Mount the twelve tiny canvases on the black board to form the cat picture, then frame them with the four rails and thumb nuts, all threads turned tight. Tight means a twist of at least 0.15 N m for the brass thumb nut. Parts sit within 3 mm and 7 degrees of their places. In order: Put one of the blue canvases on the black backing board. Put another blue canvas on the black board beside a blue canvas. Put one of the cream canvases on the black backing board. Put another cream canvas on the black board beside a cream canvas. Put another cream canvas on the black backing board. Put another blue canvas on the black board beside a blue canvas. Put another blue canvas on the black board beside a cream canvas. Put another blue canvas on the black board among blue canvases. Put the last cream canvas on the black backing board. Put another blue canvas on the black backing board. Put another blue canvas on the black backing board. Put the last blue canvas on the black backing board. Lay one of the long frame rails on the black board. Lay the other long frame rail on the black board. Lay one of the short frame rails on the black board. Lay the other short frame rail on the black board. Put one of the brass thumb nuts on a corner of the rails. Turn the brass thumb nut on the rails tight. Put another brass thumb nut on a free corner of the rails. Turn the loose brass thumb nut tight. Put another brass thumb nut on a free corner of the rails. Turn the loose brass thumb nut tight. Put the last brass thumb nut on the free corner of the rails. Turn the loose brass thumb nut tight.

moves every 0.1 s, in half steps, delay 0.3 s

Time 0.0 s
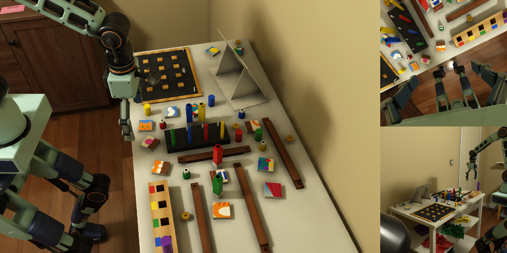C547 R453674418500600500498500400138e374563422

hold
B501501501
B502505503
B504511506
B506517509
B508522512
B510525514
B511529516
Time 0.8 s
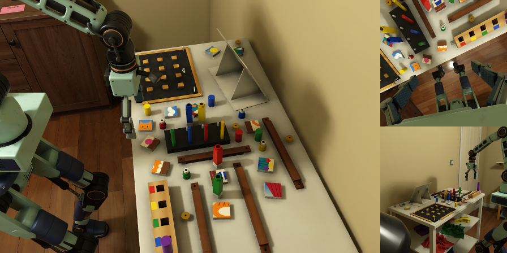C547 R454674421500600500499500400138e375563424

B512532518
B513534520
B514535520
B514537521
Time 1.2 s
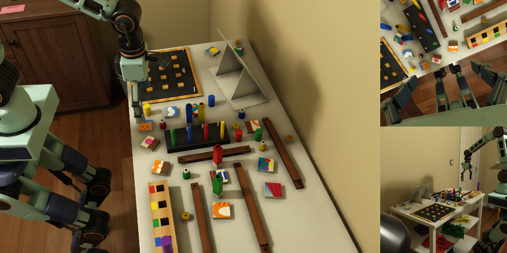C547 R458674436500600500503500400138e379563436

B513536521
B513535520
B513533518
B512530517
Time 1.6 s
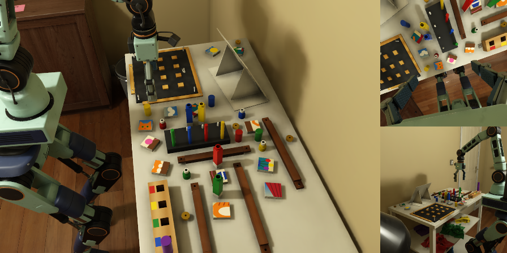C547 R463674459500600500509500400138e385563454

B510527516
B509523513
B507519511
B505514508
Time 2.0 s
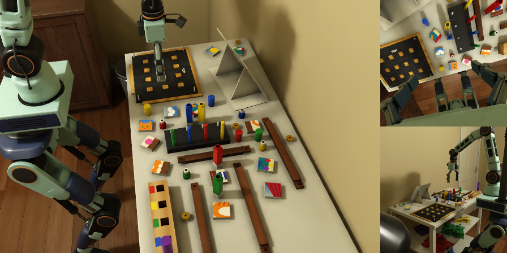C547 R467674481500600500515500401138e389563471

B503508505
hold
hold
hold
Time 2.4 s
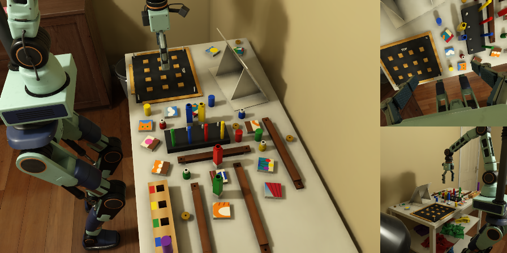C547 R468674494500600500518500402138e390563481

hold
hold
R490512490498482507460
R479528475497460514460
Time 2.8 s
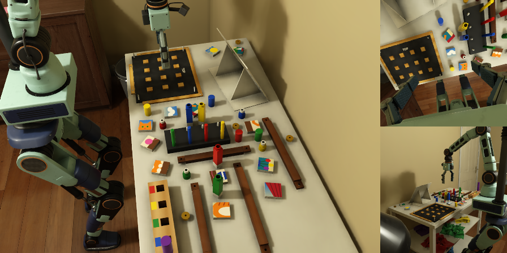C547 R468674494500600500518500402138e391563482

R470550462491442520460
R462568454487426524460
R456582448482416525460
R455590444477412522460
